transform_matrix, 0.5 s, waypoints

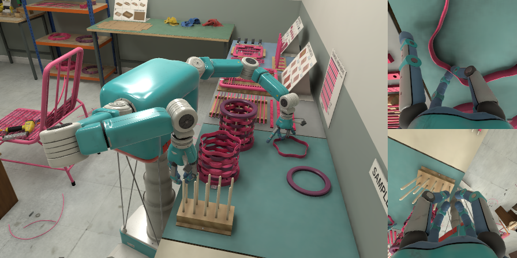R 348 -350 282, 1 0 -100, -100 10 -1, 19, tips 0 -16 123, 16 0 123, 0 16 123, -15 0 123. L 496 409 18, 0 0 -100, 83 -56 0, 0, tips 0 4 121, 86 0 117, 0 -5 122, -89 0 114. Base. Camera 680 -919 880, -39 74 -54, 88 47 2
right matrix: -0.096 -0.995 0.007 0.348 -0.995 0.096 0.000 -0.350 -0.001 -0.007 -1.000 0.282; gripper: 0.019; thumb: 0.000 -0.016 0.123; index: 0.016 0.000 0.123; middle: 0.000 0.016 0.123; ring: -0.015 0.000 0.123
left matrix: 0.564 0.826 0.004 0.496 0.826 -0.564 0.002 0.409 0.004 0.002 -1.000 0.018; gripper: 0.000; thumb: 0.000 0.004 0.121; index: 0.086 0.000 0.117; middle: 0.000 -0.005 0.122; ring: -0.089 0.000 0.114
base: 0.000 0.000 0.000

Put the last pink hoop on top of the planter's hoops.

right gripper: 0.018; thumb: 0.000 -0.016 0.124; ring: -0.016 0.000 0.123
left matrix: 0.568 0.823 0.002 0.496 0.823 -0.568 -0.002 0.394 0.000 0.003 -1.000 0.061; thumb: 0.000 -0.020 0.099; middle: 0.000 0.031 0.086; ring: -0.080 0.000 0.120
base: 0.000 0.000 0.001
